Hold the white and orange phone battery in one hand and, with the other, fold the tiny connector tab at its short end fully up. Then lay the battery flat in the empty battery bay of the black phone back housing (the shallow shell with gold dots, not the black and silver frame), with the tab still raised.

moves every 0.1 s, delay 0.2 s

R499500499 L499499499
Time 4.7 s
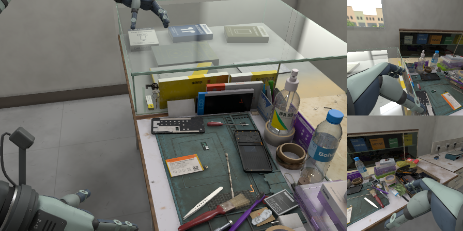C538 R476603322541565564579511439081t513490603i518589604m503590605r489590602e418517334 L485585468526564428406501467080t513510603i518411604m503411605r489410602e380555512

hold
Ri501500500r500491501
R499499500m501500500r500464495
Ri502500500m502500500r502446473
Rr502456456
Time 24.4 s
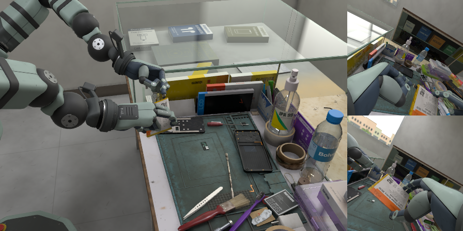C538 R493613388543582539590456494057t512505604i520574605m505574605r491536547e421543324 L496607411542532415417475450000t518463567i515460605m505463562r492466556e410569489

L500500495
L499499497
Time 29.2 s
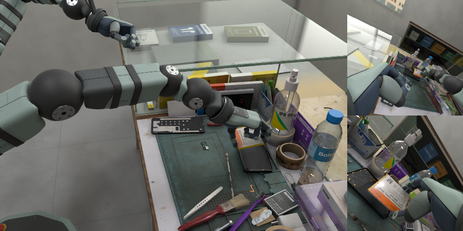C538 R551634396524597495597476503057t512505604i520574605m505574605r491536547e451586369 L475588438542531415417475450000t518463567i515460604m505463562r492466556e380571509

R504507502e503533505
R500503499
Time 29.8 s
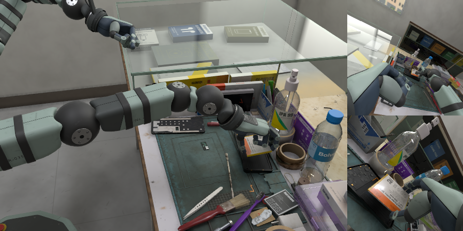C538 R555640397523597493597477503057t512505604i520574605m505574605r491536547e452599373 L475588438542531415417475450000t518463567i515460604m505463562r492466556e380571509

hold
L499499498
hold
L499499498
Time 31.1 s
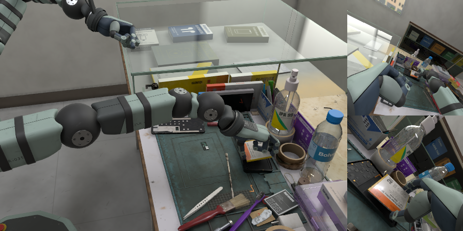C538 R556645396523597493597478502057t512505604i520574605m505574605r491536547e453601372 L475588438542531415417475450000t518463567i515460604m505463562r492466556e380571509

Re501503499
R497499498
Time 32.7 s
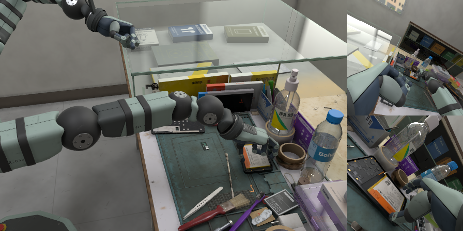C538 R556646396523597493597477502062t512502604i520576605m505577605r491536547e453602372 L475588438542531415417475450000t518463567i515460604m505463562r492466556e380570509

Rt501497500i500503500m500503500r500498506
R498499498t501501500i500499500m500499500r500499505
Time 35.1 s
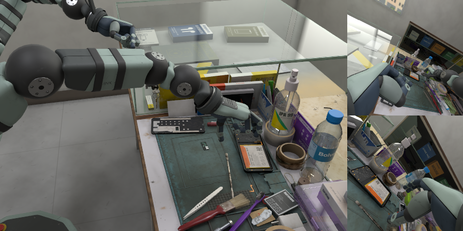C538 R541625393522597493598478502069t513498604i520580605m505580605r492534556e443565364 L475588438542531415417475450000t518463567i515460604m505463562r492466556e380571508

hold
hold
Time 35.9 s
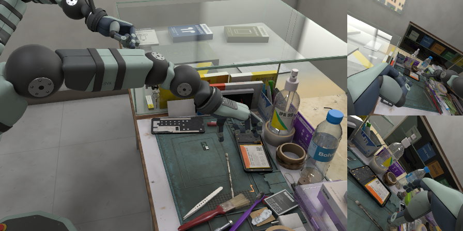C538 R541625393522597493598478502069t513498604i520580605m505580605r492534555e443565364 L475588438542531415417475450000t518463567i515460604m505463562r492466556e380571508

done
